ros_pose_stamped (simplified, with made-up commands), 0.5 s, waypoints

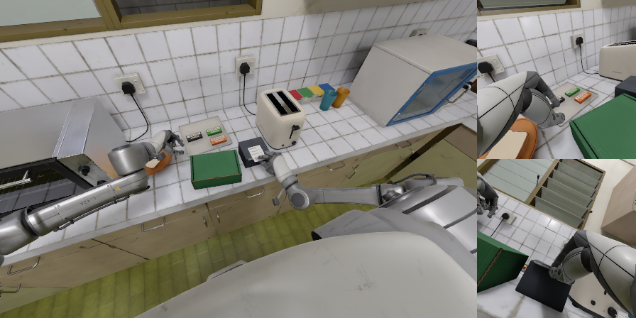R 508 -301 83, 83 17 -53, 54 -4 84, 0, tips 17 42 134, 18 57 136, 7 47 76, -11 44 68. L 647 3 146, 12 -48 -87, -90 32 -30, 6, tips 16 -34 134, 17 -67 135, 7 -47 80, -11 -43 71. Base. Head -23 53. Camera 123 -31 694, 55 -24 -80, -39 -92 0
right_pose: {position: {x: 0.5075, y: -0.3013, z: 0.0835}, orientation: {x: 0.601, y: 0.635, z: 0.398, w: 0.278}}
right_gripper: {position: 0.0000}
right_thumb: {thumb_x: 0.0171, thumb_y: 0.0421, thumb_z: 0.1343}
right_index: {index_x: 0.0178, index_y: 0.0573, index_z: 0.1359}
right_middle: {middle_x: 0.0067, middle_y: 0.0472, middle_z: 0.0758}
right_ring: {ring_x: -0.0109, ring_y: 0.0436, ring_z: 0.0676}
left_pose: {position: {x: 0.6473, y: 0.0030, z: 0.1462}, orientation: {x: 0.533, y: -0.807, z: 0.239, w: 0.085}}
left_gripper: {position: 0.0065}
left_thumb: {thumb_x: 0.0159, thumb_y: -0.0343, thumb_z: 0.1342}
left_index: {index_x: 0.0167, index_y: -0.0669, index_z: 0.1352}
left_middle: {middle_x: 0.0069, middle_y: -0.0472, middle_z: 0.0799}
left_ring: {ring_x: -0.0107, ring_y: -0.0433, ring_z: 0.0711}
base: {forward: 0.0000, left: 0.0000, turn_left: 0.000}
head: {pan: -0.401, tilt: 0.921}

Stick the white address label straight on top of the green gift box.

right_pose: {position: {x: 0.5155, y: -0.3013, z: 0.1228}, orientation: {x: 0.601, y: 0.635, z: 0.397, w: 0.278}}
right_thumb: {thumb_x: 0.0170, thumb_y: 0.0463, thumb_z: 0.1331}
right_index: {index_x: 0.0187, index_y: 0.0519, index_z: 0.1341}
right_middle: {middle_x: 0.0067, middle_y: 0.0472, middle_z: 0.0746}
right_ring: {ring_x: -0.0109, ring_y: 0.0446, ring_z: 0.0656}
left_pose: {position: {x: 0.6475, y: 0.0031, z: 0.1461}, orientation: {x: 0.533, y: -0.807, z: 0.239, w: 0.085}}
left_gripper: {position: 0.0066}
left_thumb: {thumb_x: 0.0162, thumb_y: -0.0334, thumb_z: 0.1346}
left_index: {index_x: 0.0165, index_y: -0.0659, index_z: 0.1354}
left_middle: {middle_x: 0.0069, middle_y: -0.0472, middle_z: 0.0801}
left_ring: {ring_x: -0.0107, ring_y: -0.0435, ring_z: 0.0707}
base: {forward: -0.0003, left: -0.0001, turn_left: 0.000}
head: {pan: -0.400, tilt: 0.921}
